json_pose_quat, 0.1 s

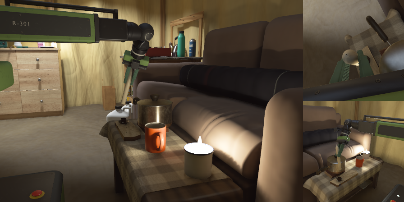R 597 312 231, -17 53 -83, 95 -13 -28, 21. Camera 369 -776 359, 29 93 -20, 95 -30 0
{"arm": {"position": [0.597, 0.312, 0.231], "rotation": [0.273, -0.744, -0.600, -0.107], "gripper": 0.021}}

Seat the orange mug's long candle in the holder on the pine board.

{"arm": {"position": [0.596, 0.318, 0.231], "rotation": [0.275, -0.743, -0.601, -0.108], "gripper": 0.000}}
